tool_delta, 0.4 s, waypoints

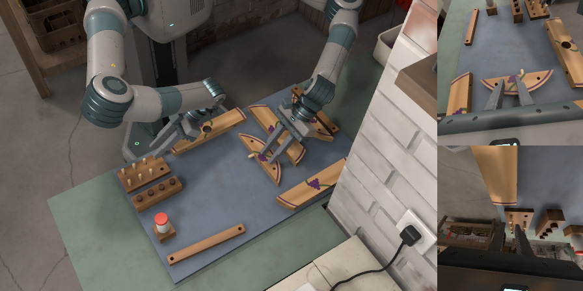R -199 1113 778, -66 71 -26, 36 0 -93, 26. L 149 1136 770, -51 81 -30, -52 0 86, 31. Base. Camera 1966, 0 81 58, 100 1 0

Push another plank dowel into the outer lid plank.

R511501512500500500500 L488504523498498499501 B500500500
